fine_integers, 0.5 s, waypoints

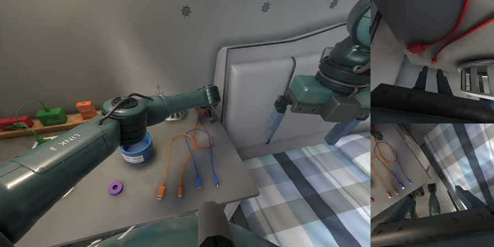R 369 -193 996, 0 0 -100, 0 -100 0, 110. L 721 42 797, 71 24 -66, -33 94 0, 23. Base. Camera 111 11 1250, 71 10 -69, 14 -99 0
36927,-19282,99605,31416,-11,1,11000,72067,4199,79654,-3850,22711,1684,2308,0,0,0

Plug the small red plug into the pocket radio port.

36925,-19272,99615,31417,-7,-2,11000,72400,4259,77495,-3994,22680,1744,2308,-5,7,1
